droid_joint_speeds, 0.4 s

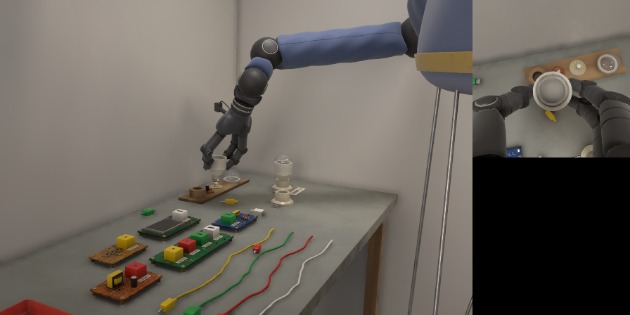R joints -46 56 33 115 -57 -48 -145, 430 -775 113, 32 -36 -88, -77 -64 -2, 46, tips 0 -35 176, 15 34 178, -15 34 177. Torso joints 902. Base. Camera 527 583 408, -11 -97 -20, -99 11 2

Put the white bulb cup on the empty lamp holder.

[-0.28, -0.33, 0.32, 0.22, -0.22, -0.09, 0.24, 0.79, 0.000, 0.000, 0.000, 0.000, 0.000, 0.000, 0.000, 0.000, 0.000, 0.000, 0.000, 0.000, 0.000]
